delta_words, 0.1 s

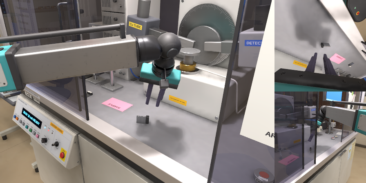R 59 393 751, -11 90 42, -98 -18 12, 28. Camera 486, 0 42 91, 100 0 0

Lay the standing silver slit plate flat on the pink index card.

R left 9 away 9 tipaway 1 ccw 2
